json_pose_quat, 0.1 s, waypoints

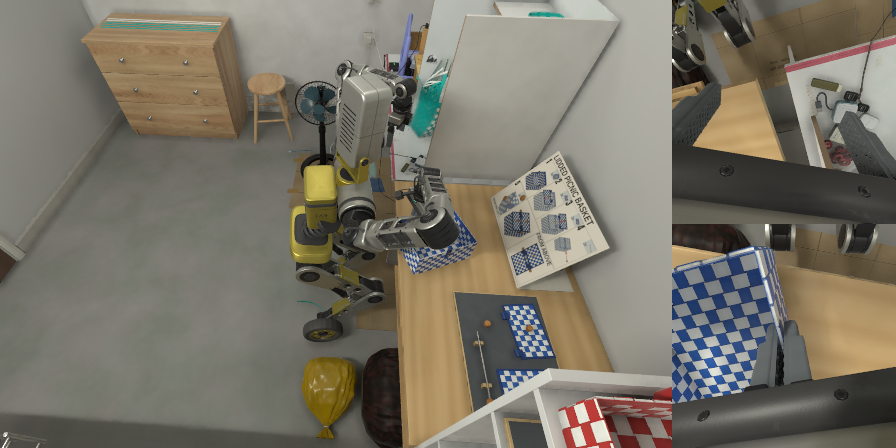R 266 -98 95, -5 -2 -100, -25 97 0, 3. L 248 262 192, -3 2 -100, 58 81 0, 110. Base. Camera -78 -862 1068, 5 62 -79, 100 -7 1
{"right": {"position": [0.266, -0.098, 0.095], "rotation": [0.027, 0.128, -0.991, 0.006], "gripper": 0.003}, "left": {"position": [0.248, 0.262, 0.192], "rotation": [0.015, -0.306, -0.952, -0.005], "gripper": 0.110}, "base": [0.000, 0.000, 0.000]}

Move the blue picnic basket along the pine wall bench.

{"right": {"position": [0.266, -0.098, 0.079], "rotation": [0.026, 0.125, -0.992, 0.007], "gripper": 0.000}, "left": {"position": [0.249, 0.263, 0.192], "rotation": [0.016, -0.304, -0.952, -0.006]}, "base": [0.000, 0.000, 0.001]}
